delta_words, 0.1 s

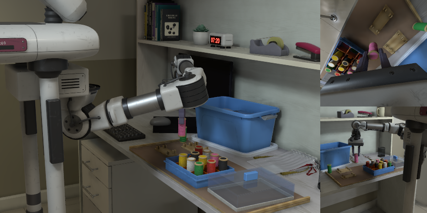R 91 415 1641, 1 100 1, 15 -1 99, 30. Base. Camera 579, 0 22 98, 100 -1 0

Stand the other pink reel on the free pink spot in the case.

R left 11 up 3 near 53 tipaway 0 close 3 B500500500
